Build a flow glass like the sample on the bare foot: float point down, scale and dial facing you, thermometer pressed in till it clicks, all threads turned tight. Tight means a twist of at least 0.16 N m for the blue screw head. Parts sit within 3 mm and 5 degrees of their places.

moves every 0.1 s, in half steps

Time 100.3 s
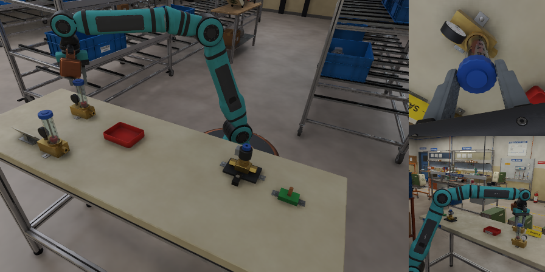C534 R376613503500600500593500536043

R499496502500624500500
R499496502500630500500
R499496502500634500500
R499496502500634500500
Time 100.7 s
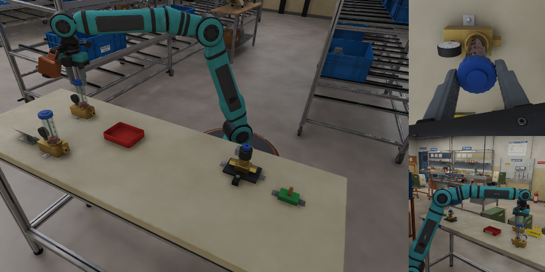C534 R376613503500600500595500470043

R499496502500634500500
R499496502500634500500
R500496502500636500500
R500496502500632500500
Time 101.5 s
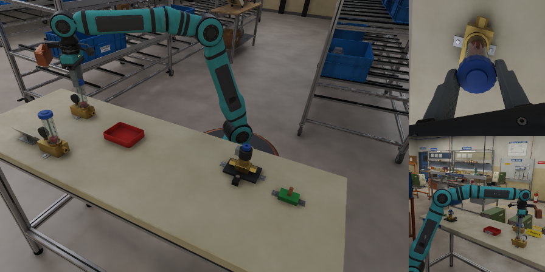C534 R376613504500600500498500400043

R500496502500534502500
R500496502500524502500
R500496502500518500500
R500496500500514500500
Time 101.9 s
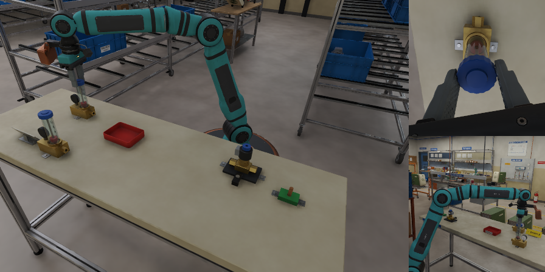C534 R376613504500600500483500401043

hold
hold
hold
hold
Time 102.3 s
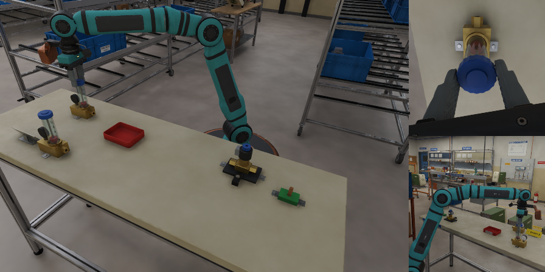C534 R376613504500600500480500402043

R500496502500518502500
R500496502500538502500
R500496502500566500500
R500496500502588500500
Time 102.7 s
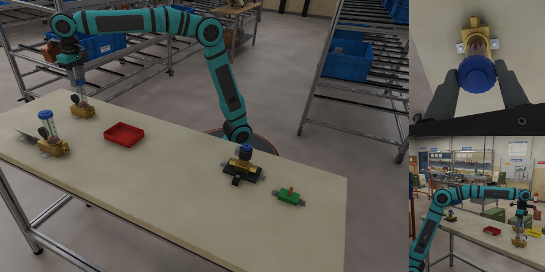C534 R376613504500600499460500408043

R500496500502604500500
R500496500502608500500
R500496500500598500500
R502496500500580500500
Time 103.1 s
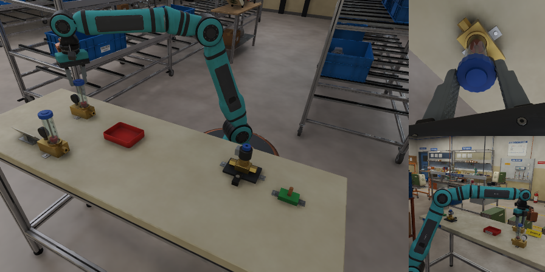C534 R376613504500600500419500441044

R501496498500562500500
R500498498500548502500
R500498498500534502500
R500498500499526502500
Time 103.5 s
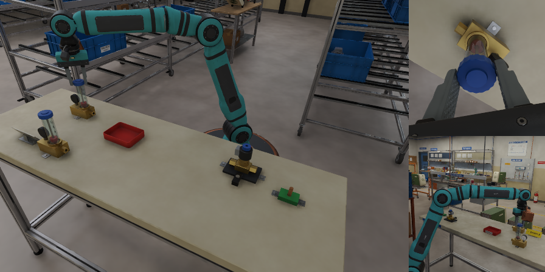C534 R376613504500600501408501462043

R500498500498518500500
R500498500498516500500
hold
hold
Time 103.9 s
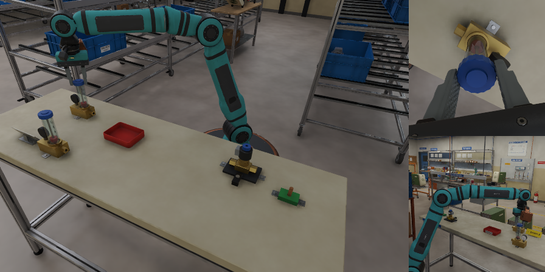C534 R376613504500600500405500468042

hold
hold
R500498500500512500500
R500498500500520500500
R500498500500524502500
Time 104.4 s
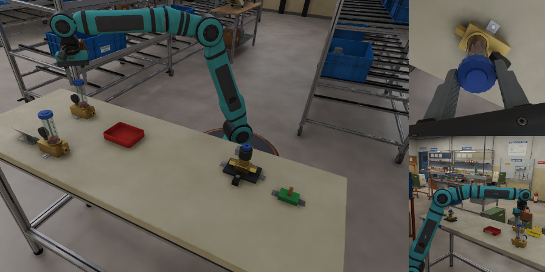C534 R376613504501600500404501472042

R500496500500520502500
R500496498500516502500
hold
hold
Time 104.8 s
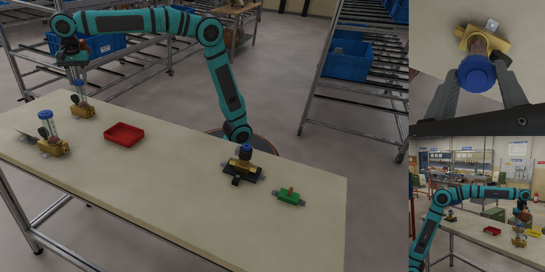C534 R376613504500600501402501478042

hold
R500496500498506500500
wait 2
R500496500498506500514
hold
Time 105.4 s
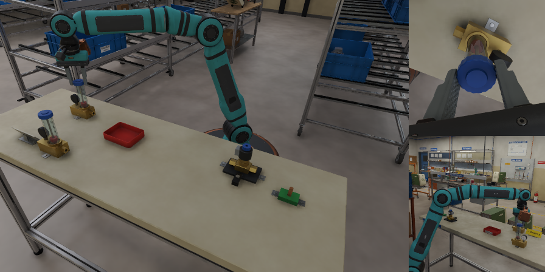C534 R376613504500600500402500479052

R500498500
hold
hold
hold
R502488501
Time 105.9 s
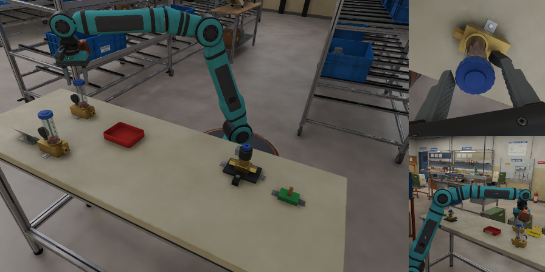C534 R376613503500600500402500481056

R502476501
R504458493
R507442480500500500534
R513432453
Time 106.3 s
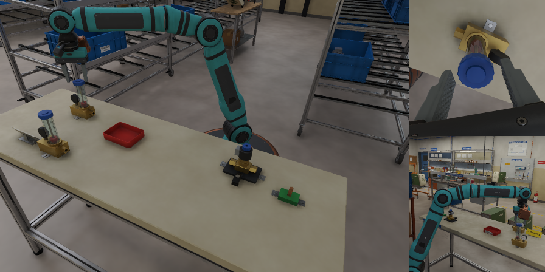C534 R376608502500600500402500481059

R518426430
R521434410
R522444406
R521458419
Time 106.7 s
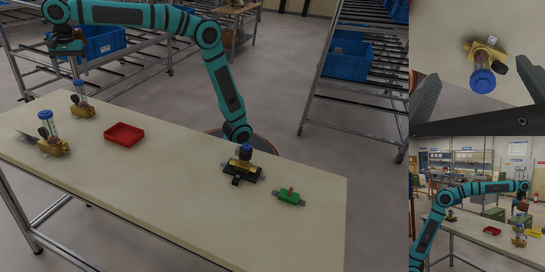C534 R379598490500600500402500481090

R516470440
R510482467
hold
hold
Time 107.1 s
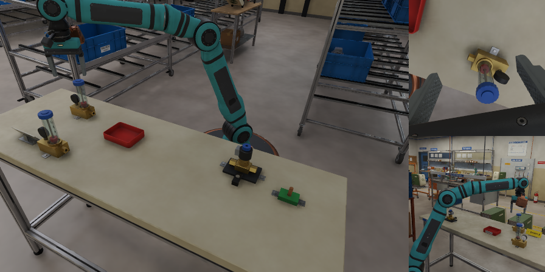C534 R380595482500600500402500481090

hold
hold
hold
R502498501
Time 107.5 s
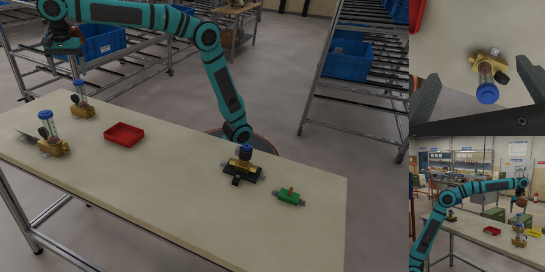C534 R380595482500600500402500481090

hold
hold
hold
hold
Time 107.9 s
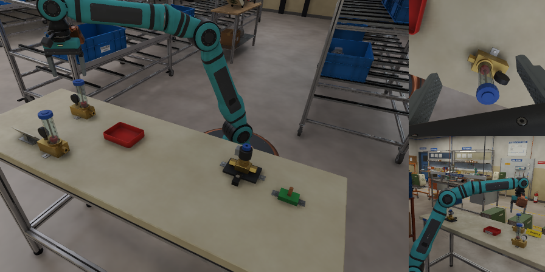C534 R380595482500600500402500481090

done
